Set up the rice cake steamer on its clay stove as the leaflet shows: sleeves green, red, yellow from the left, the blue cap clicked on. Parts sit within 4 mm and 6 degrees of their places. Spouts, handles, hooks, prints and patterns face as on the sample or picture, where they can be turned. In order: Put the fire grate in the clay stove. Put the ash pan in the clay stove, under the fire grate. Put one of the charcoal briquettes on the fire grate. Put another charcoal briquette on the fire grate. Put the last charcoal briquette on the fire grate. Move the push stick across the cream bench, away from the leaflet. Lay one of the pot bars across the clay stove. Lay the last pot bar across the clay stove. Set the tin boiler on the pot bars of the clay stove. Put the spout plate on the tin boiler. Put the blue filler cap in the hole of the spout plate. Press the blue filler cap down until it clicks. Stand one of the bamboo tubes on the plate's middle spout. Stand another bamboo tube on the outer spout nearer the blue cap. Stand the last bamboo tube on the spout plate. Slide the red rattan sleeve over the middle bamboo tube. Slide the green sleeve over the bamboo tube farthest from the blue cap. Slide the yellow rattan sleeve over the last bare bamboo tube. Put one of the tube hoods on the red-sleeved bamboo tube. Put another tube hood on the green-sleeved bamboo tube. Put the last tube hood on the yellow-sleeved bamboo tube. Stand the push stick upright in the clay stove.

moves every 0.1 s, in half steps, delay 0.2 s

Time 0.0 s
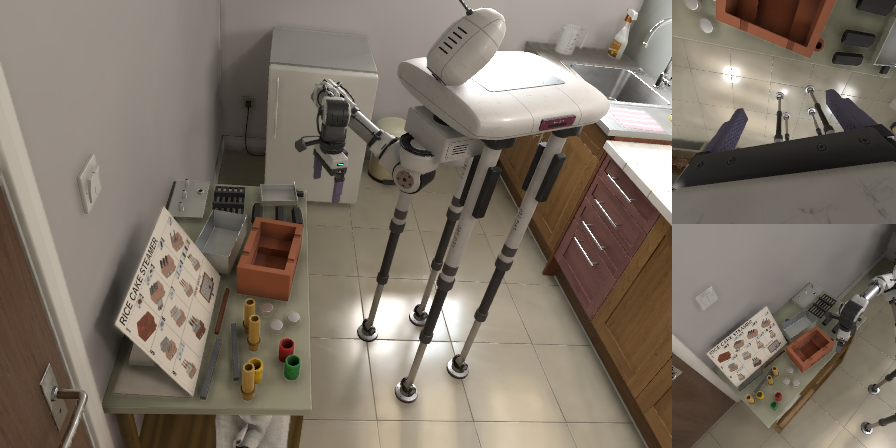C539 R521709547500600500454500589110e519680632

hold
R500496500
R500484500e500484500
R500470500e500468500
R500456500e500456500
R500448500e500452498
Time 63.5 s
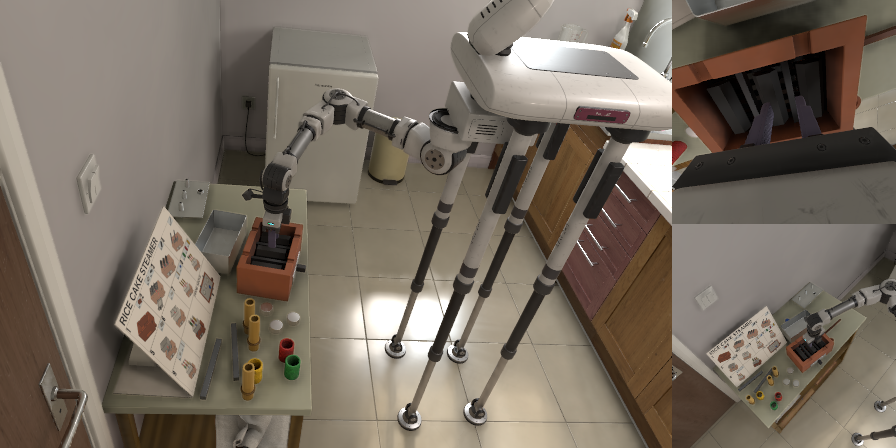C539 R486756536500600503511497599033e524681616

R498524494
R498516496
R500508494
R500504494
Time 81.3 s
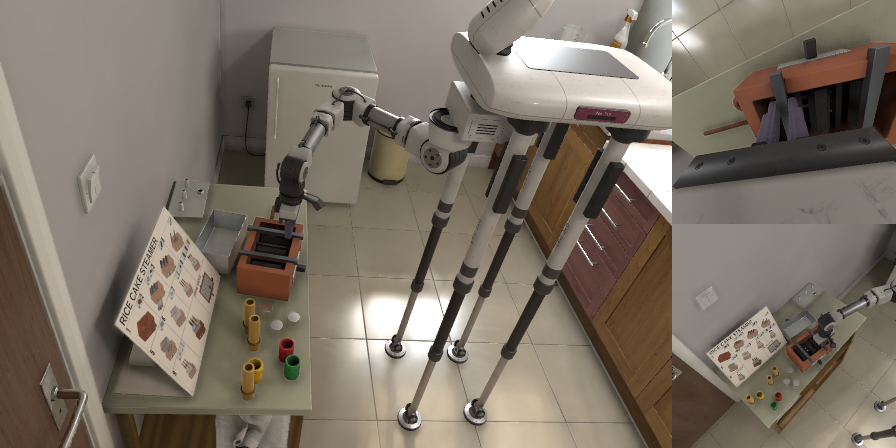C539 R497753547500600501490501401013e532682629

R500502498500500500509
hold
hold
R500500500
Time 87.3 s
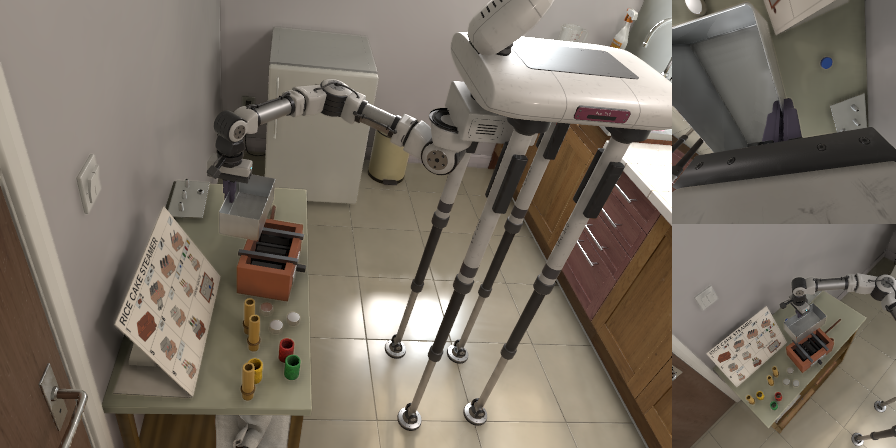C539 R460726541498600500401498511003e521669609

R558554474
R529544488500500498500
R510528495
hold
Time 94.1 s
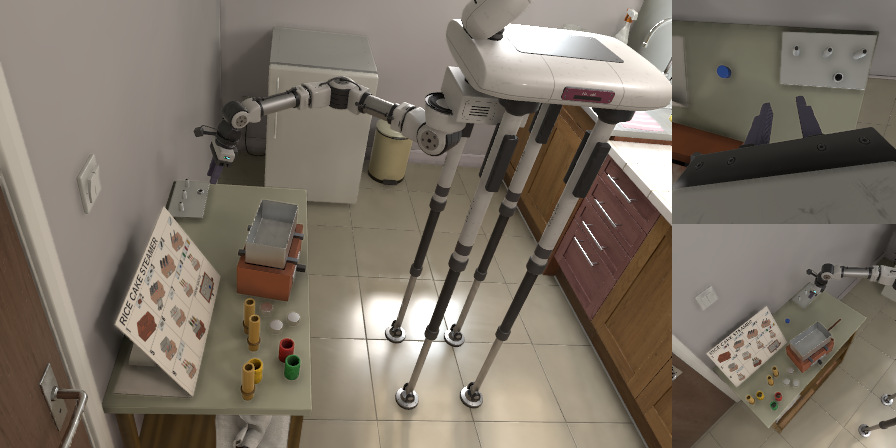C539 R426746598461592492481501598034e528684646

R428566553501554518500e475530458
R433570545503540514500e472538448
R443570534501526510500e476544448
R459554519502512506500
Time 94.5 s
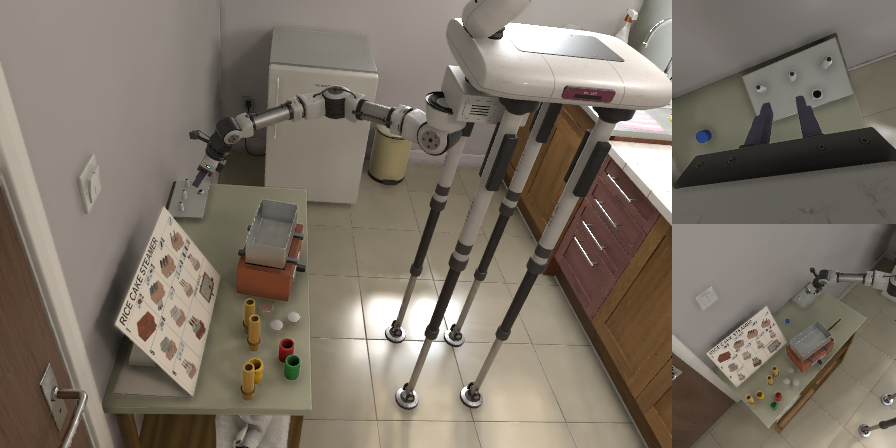C539 R412760608452587507515501599034e524691639

R475536508502504502500
R488516501
hold
hold
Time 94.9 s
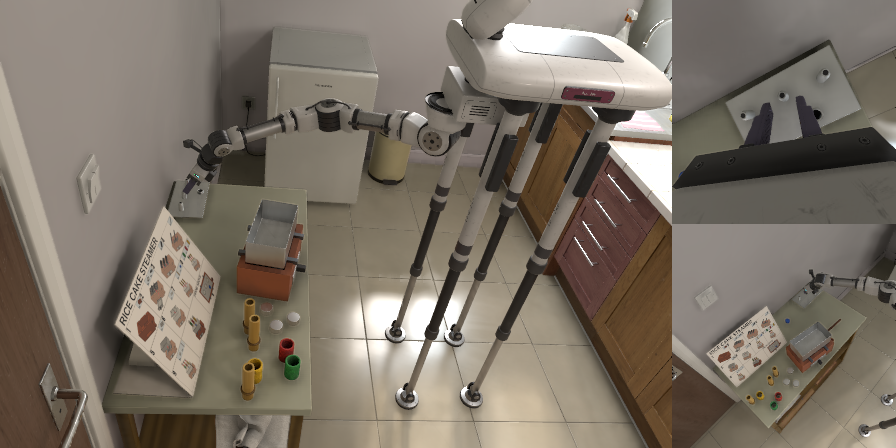C539 R408767610451586509519500598034e521696631

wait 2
R496508500
R490518501
R484530501
R480534503
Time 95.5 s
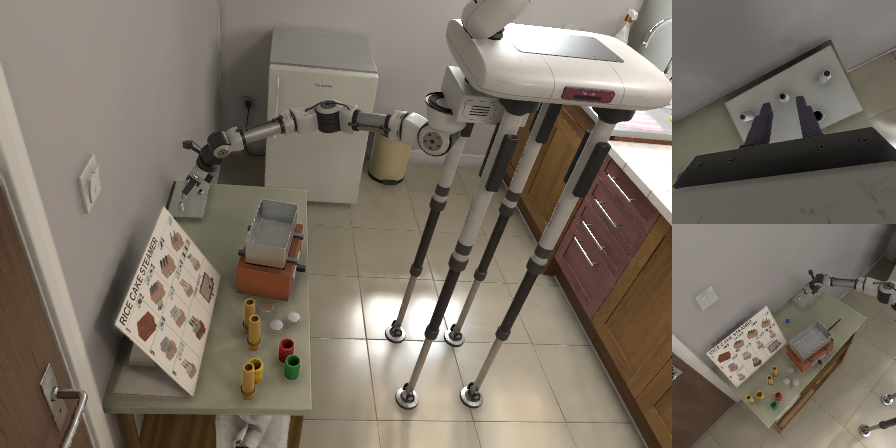C539 R407768610450586509518500598034e520698630

R482532503
R486522503500500500476
R494512500
hold
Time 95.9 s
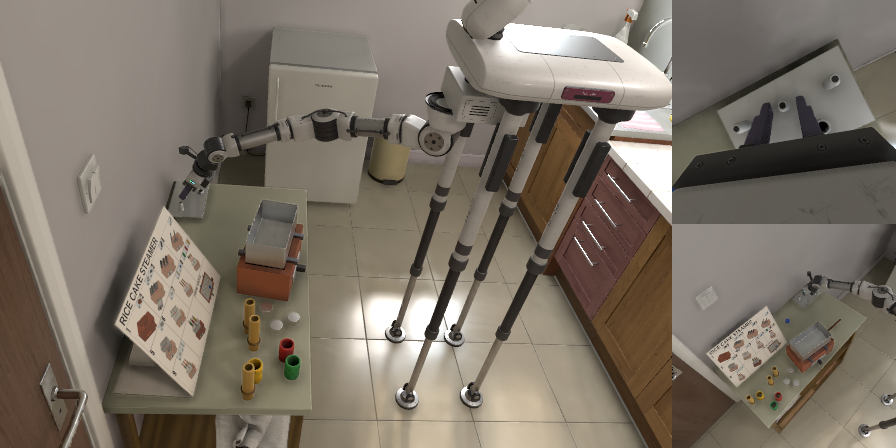C539 R403774611451586509518501598034e518702622

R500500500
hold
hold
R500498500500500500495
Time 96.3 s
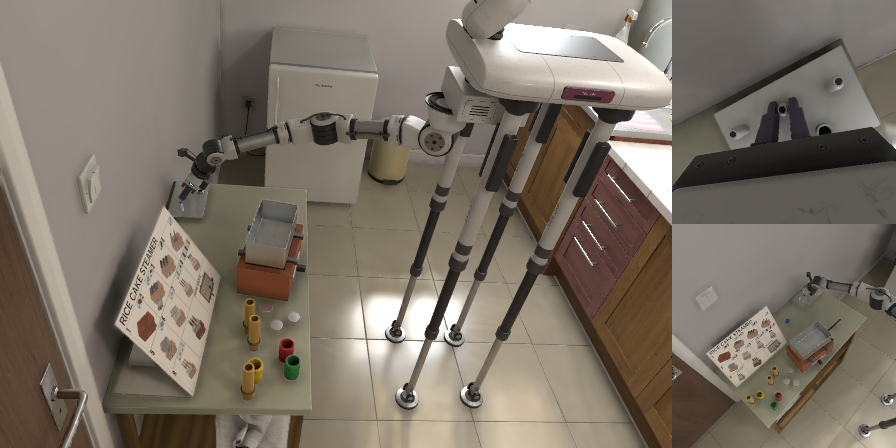C539 R403775611451586509518500598015e518702621

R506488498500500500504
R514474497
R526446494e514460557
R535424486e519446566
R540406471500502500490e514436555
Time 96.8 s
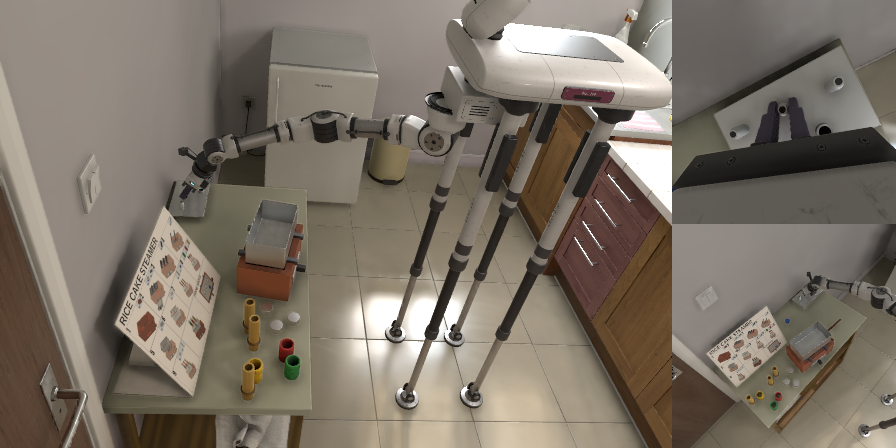C539 R405772610450586509518500598016e520699628

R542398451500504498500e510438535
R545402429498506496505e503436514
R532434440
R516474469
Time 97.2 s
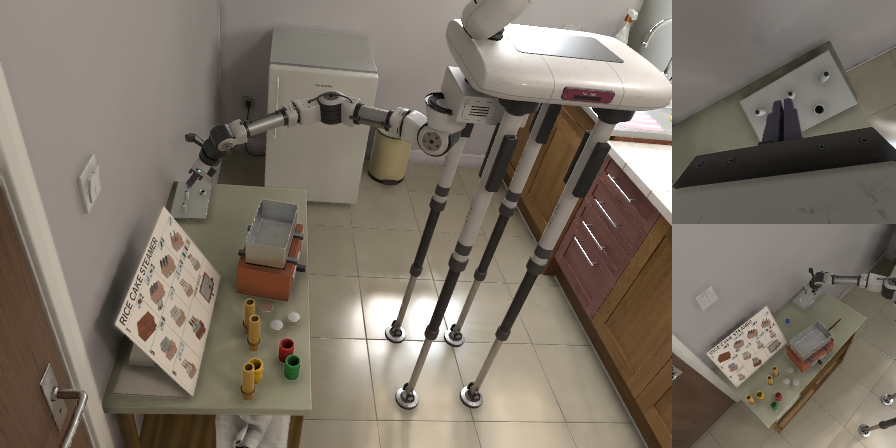C539 R414750601451587510521500598003e522686636

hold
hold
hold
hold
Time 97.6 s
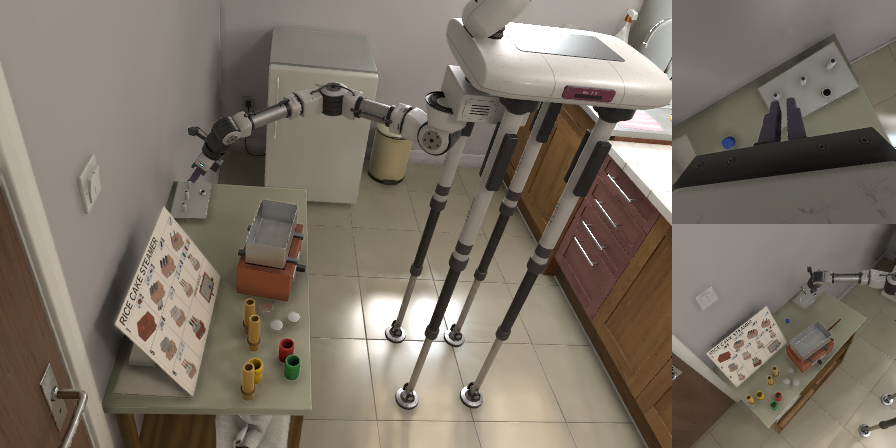C539 R416747597452587510521501598010e522683636

R496510506500500500524
R493524514
R486546525502496502500
R480562535502494502500
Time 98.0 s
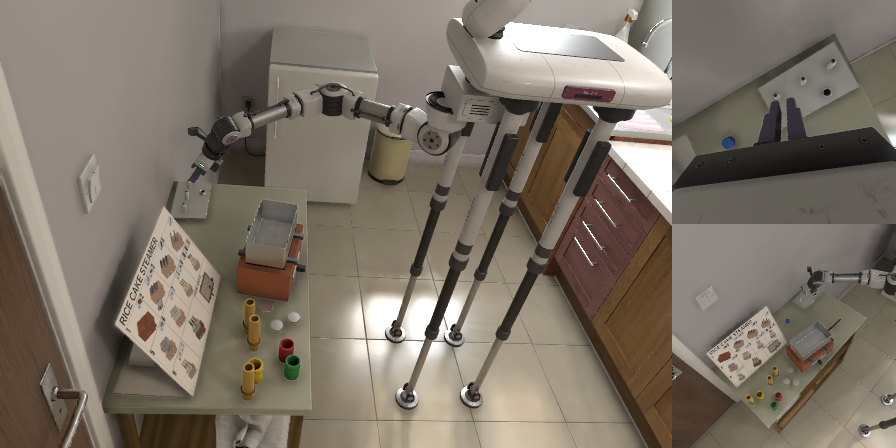C539 R416748598452587510521501598010e522685636

R477574542500494502500
R477570541500494502500e499538490
R484552533
R491532519
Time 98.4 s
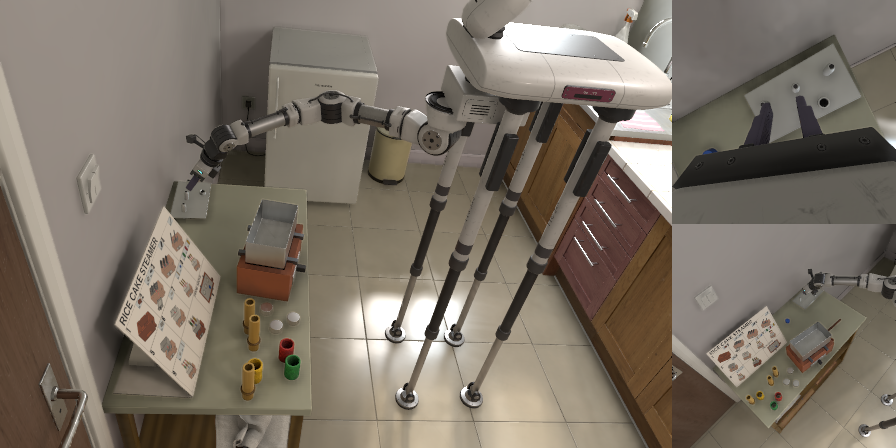C539 R412761605451587508518501598034e522693635

R497516510
hold
hold
hold
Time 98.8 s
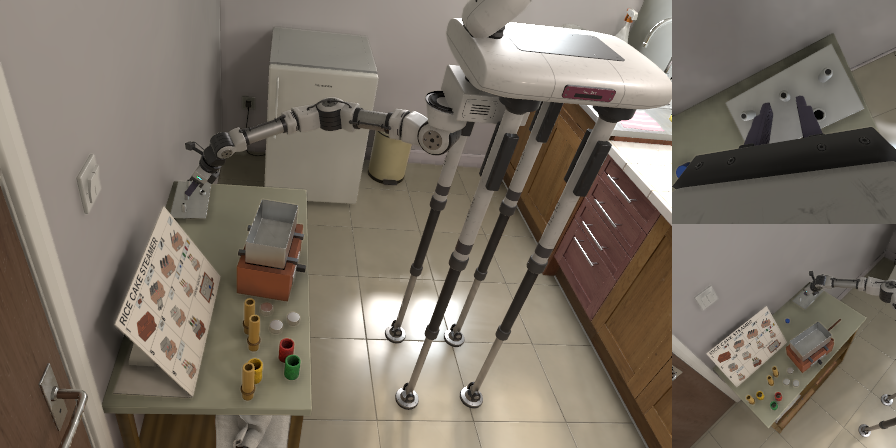C539 R410767609450586508517500599034e522696634

hold
R494508502502498500500
R488518503
R482528503
R480534503
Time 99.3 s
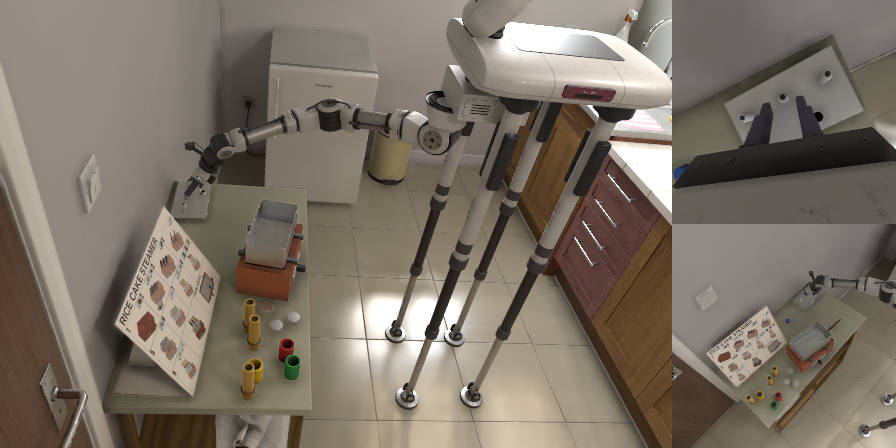C539 R409768609450586508516500599034e522697632

R484532503
R488522501500500500475
R492510501
hold
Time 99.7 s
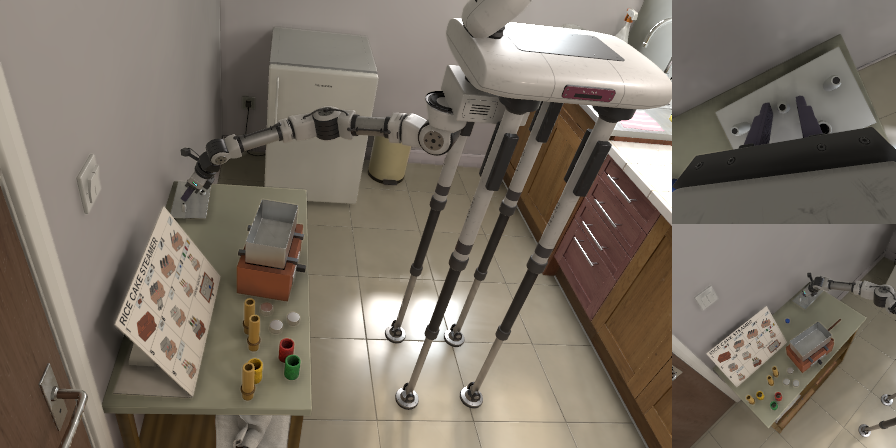C539 R405775610450586508516500599034e520701626

R500500500
hold
hold
R500500500
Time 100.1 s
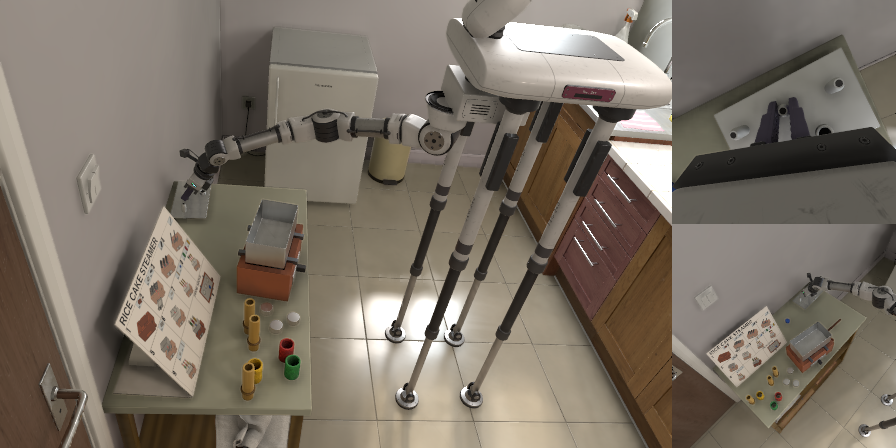C539 R405775610450586508516500599015e520702625

R506490500500500500493
R514476499
R524448496e509462547
R535424486e512446555
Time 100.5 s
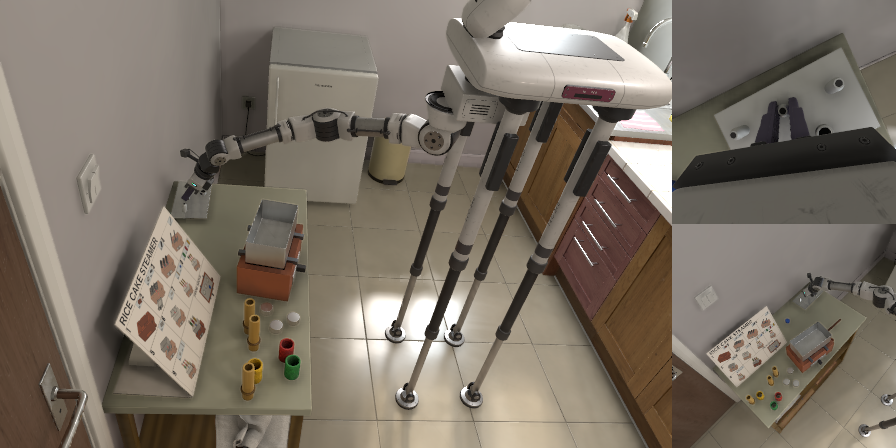C539 R407772610450586508516500599015e520700628

R540404471500502498500e515438549
R539396453498504498500e508434531
R541400431498506496500
R546408417498508496500
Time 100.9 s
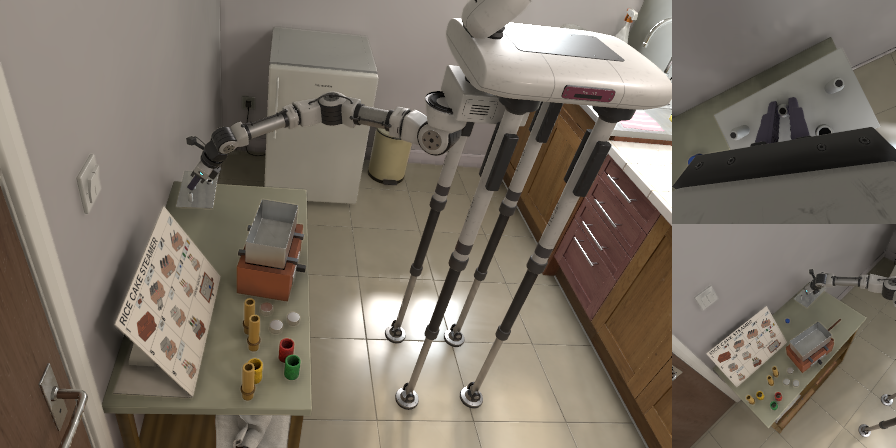C539 R415753602451587509518500598015e523689637

R553422403498510496500
R559432400496510496500e489454479
R567442398496510496500e491460479
R575450401496510496500e492462477
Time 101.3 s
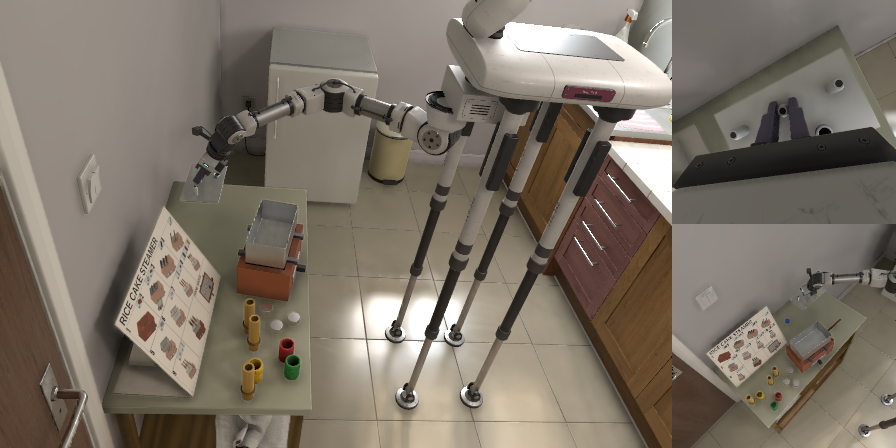C539 R424739586453588511523501597015e522678636

R583456406496508496500e493466479
R588458410496508496500e492468475
R594460412498508496500e495470480
R598462415498508496500e494472476
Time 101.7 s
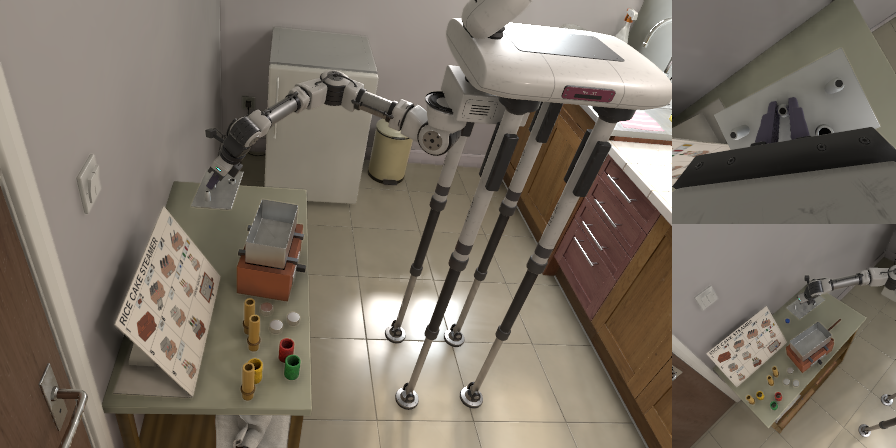C539 R443729565457589512530502595015e521671632

R602462419498508496500e494472474
R604464421496506496500e492474467
R604466423498506498500e491476461
R600472423498504498500e489480457
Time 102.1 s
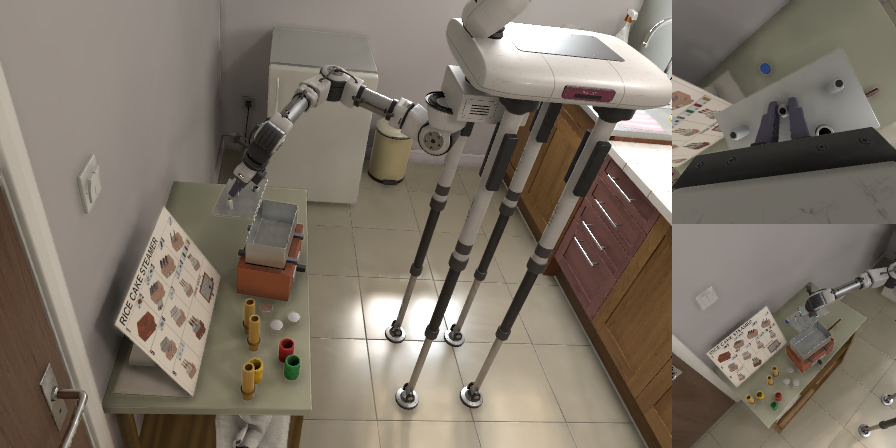C539 R461723551459590513534503594015e519665627

R589490430e487488453
R572508443e489498461
R544522467
R519524485
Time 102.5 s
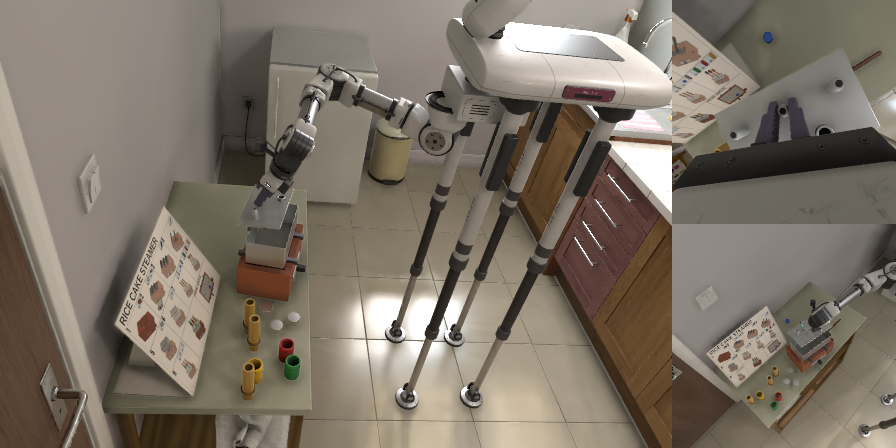C539 R480721536460591513536503593015e517663618

R504516496
hold
hold
hold
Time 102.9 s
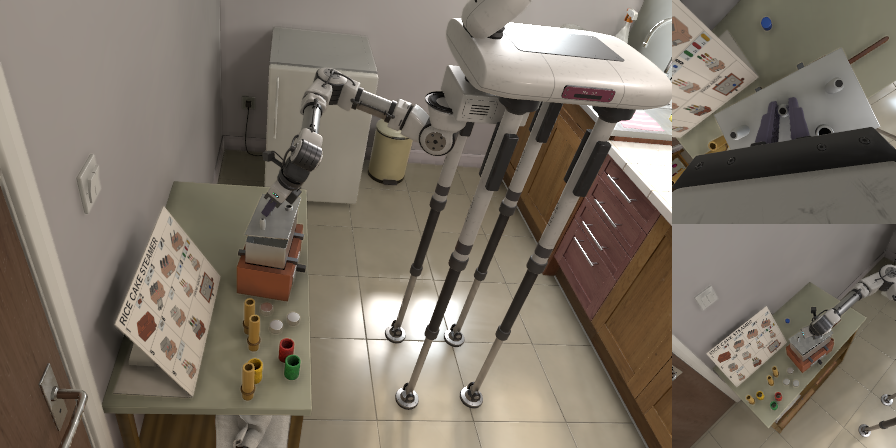C539 R481724535460591513536503593015e516665617

R500506500500500498500
R498512502498500496500
R498514502
R498514504
R500512504502500502500
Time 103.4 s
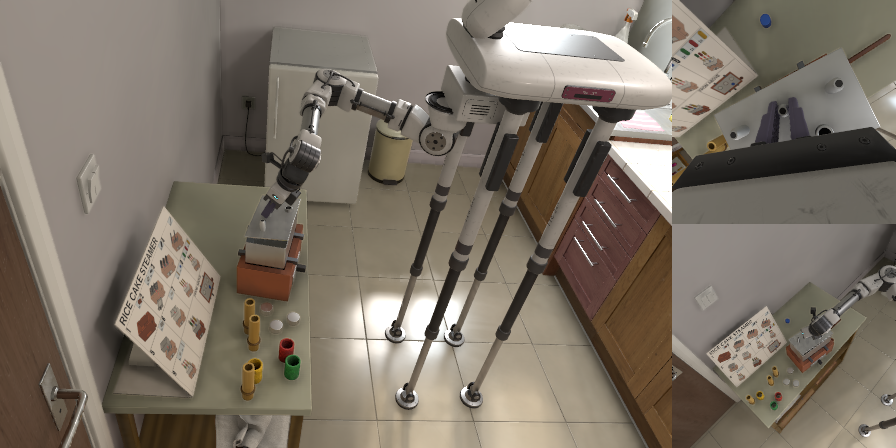C539 R481726535462592512536503593015e516666617

R498510504504500504500
R498508502506500506500
R500508500505500508500
R502510498507500509500
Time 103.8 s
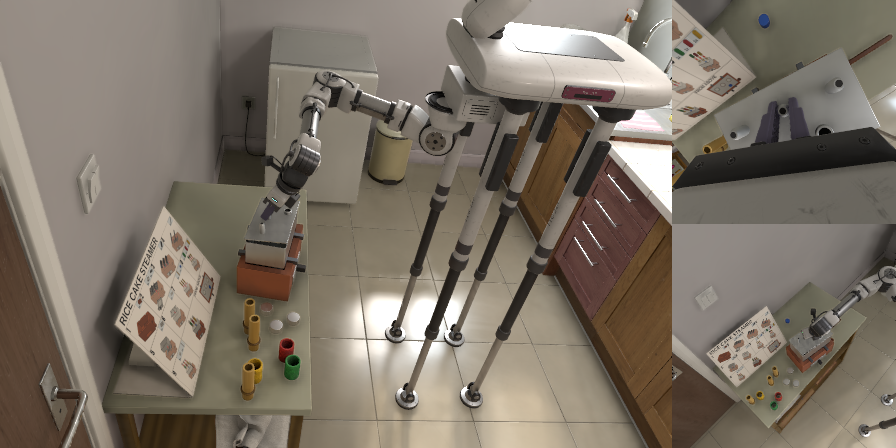C539 R480729536459590514536502593015e516667617

R502510498507500509500
hold
hold
R502500500
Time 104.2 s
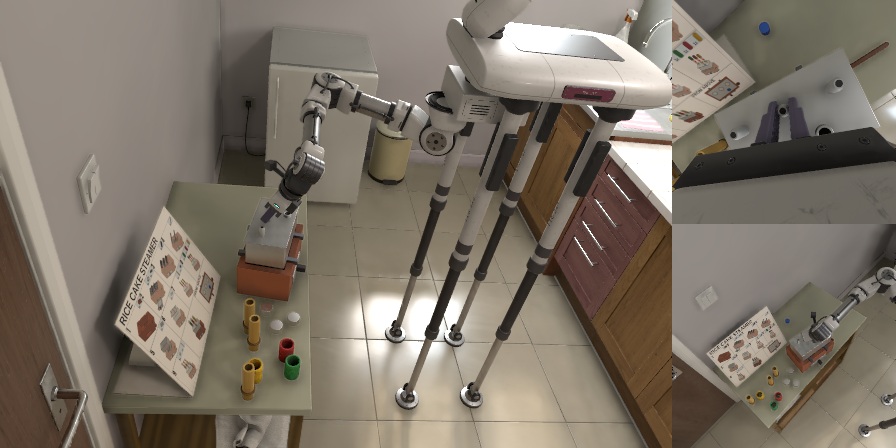C539 R481730535454587518536500593015e515667614

hold
R500502500498500500511
hold
hold
hold
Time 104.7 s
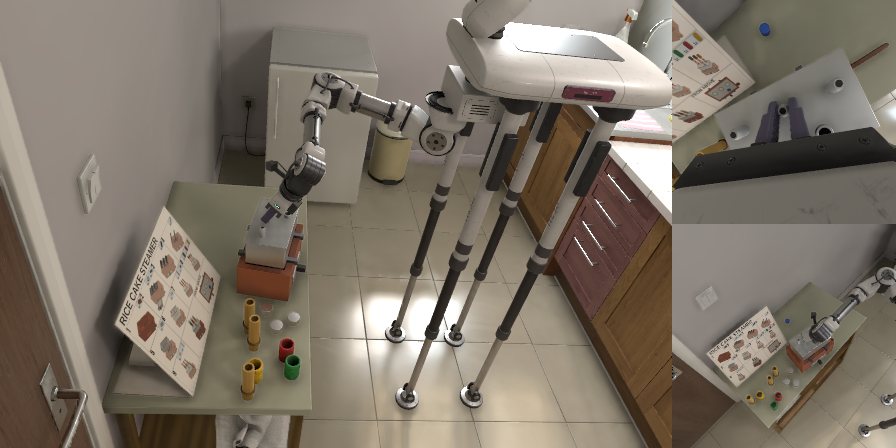C539 R481731535454587518536500593026e515667614

R502498498
R506488496e502486498
R512478495
R519464493
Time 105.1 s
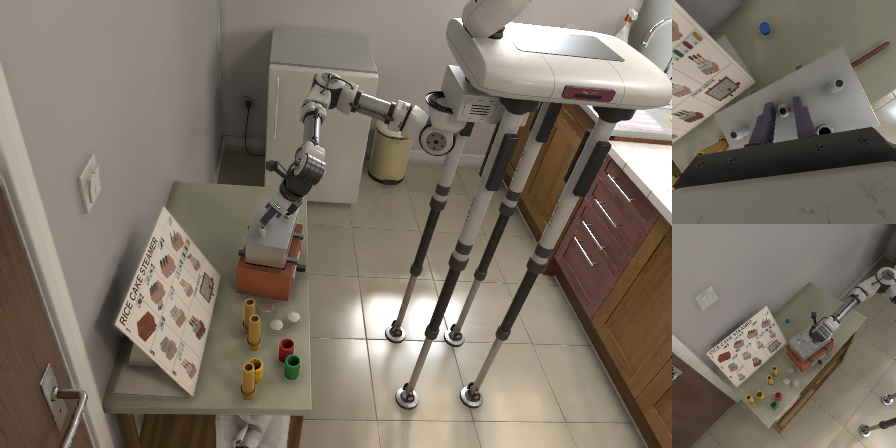C539 R481730535454587517536500593026e516666614

R523456492
R506464496
R486484505502498500500
R453506517500494498500e503504516
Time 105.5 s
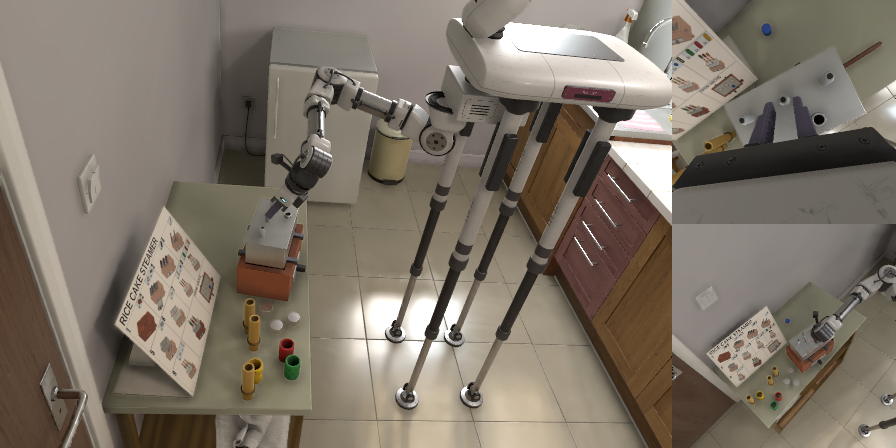C539 R484722534454587517536500593026e516662614

R428522525498490496500e504512528
R408534532497482492500e504526534
R397542533497474490500e503534536
R393546535497468488500
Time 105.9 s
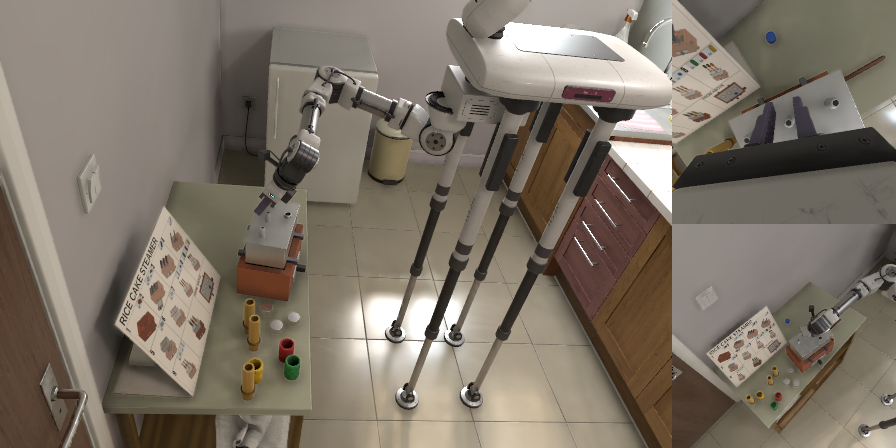C539 R469727539457589512527500596026e517665618

R393546535497464486522
R395552533499464486500
R400560529499464486500e493550489
R406572524501466488500e490552473
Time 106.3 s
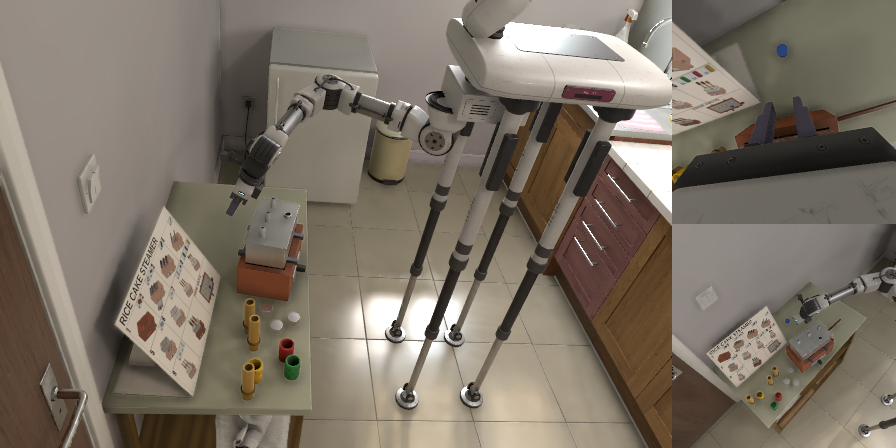C539 R447737546464593501503500600026e517674622

R412580522501466488500e485554455
R425594515501472490500e488564447
R435602508501478492500e490566435
R454602501e492558437
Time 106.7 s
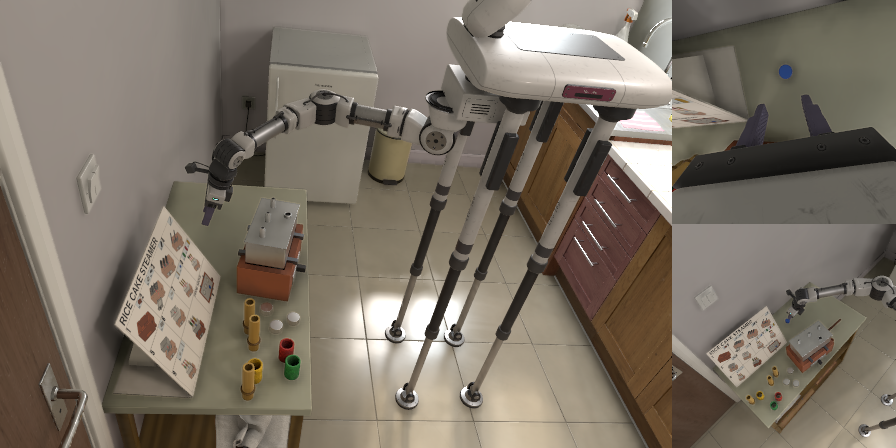C539 R430754551473596495482500598048e514685614

R468590496500494500500
R482566495
R488540495
R496518498
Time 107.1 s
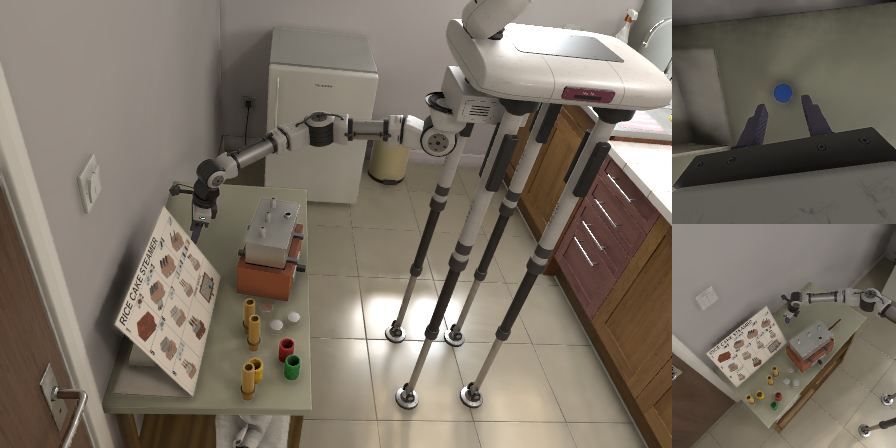C539 R424769550474596493478501597048e513696603

hold
R500502500
hold
hold
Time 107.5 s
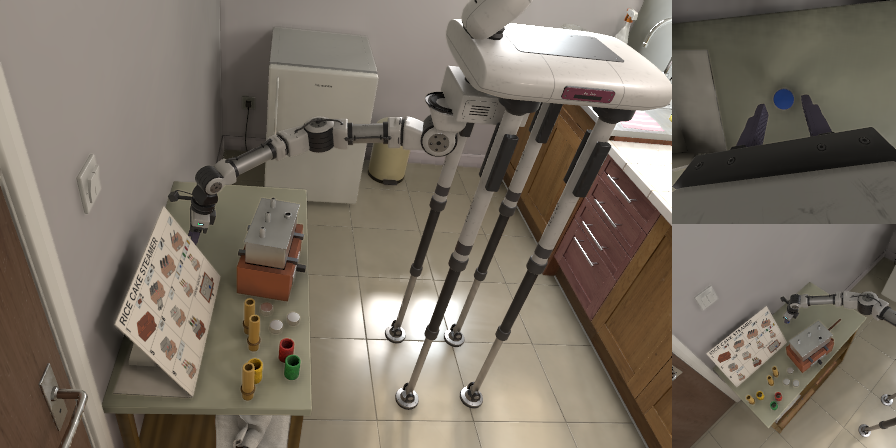C539 R424772550474596493478501597048e513698602

R498508498502500498500
R496518498
R494524496
R494524498
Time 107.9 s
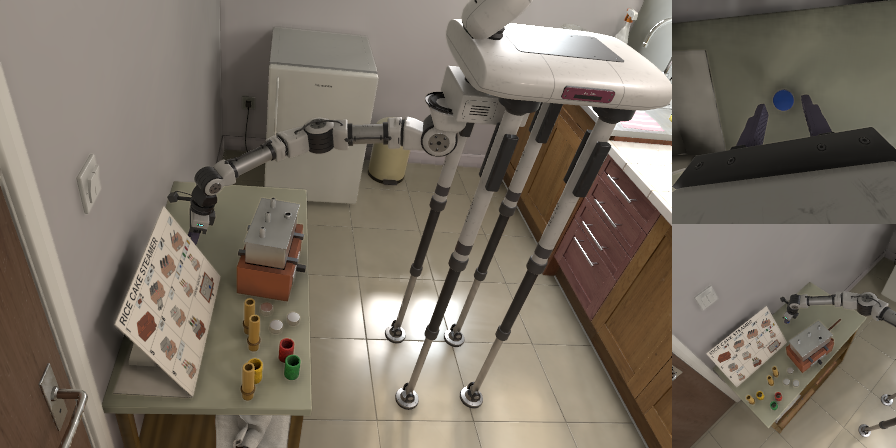C539 R423774550475597494478500597048e513699599

R494518500
R496514500500500500474
hold
R500502500
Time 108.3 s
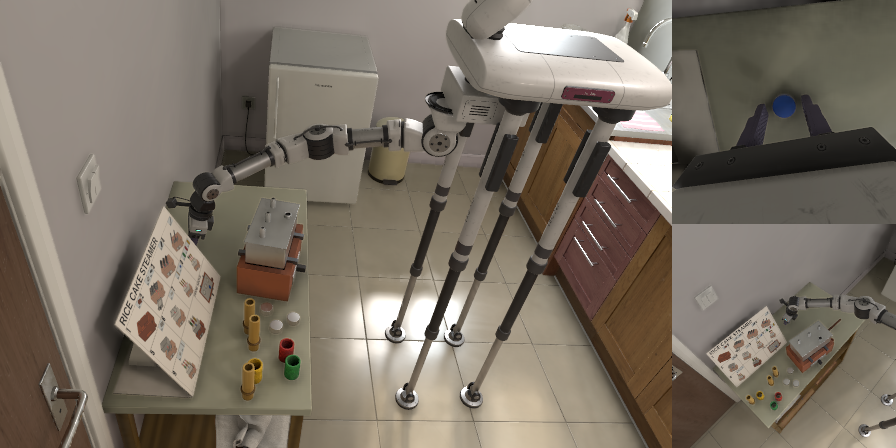C539 R422778549475597494478500597048e514701596

hold
hold
hold
R500498500
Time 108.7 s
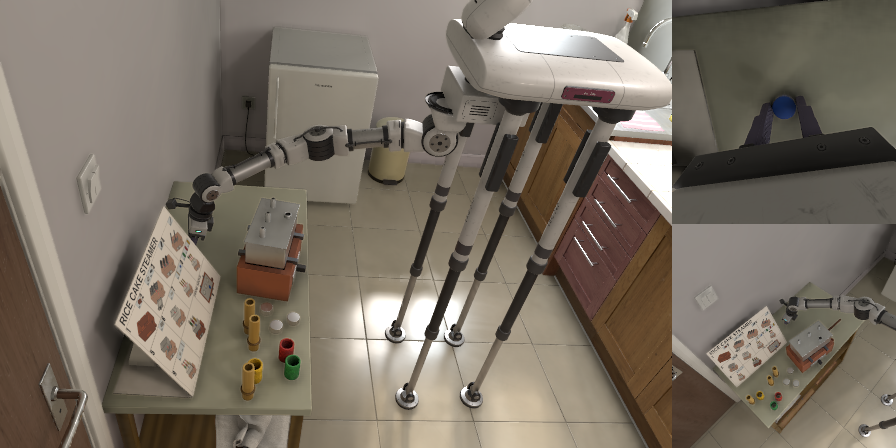C539 R422778549475597494478500597030e514701596

R504486500
R510468501
R522442502500500500490e497460550
R538420501500500498500
